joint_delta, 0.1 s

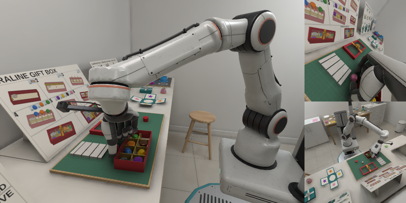R joints -44 27 87 -65 98 89, 555 300 20, 0 0 -100, 43 -90 0, 23, tips 24 36 155, 24 97 157, 8 61 105, -14 57 93, -30 56 84. Torso joints 323. Base. Camera 280 673 358, 34 -88 -33, -93 -37 3

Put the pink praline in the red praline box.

R500500500500499500495t500506500i500495500m500500500r500500500l500500500 B500500500
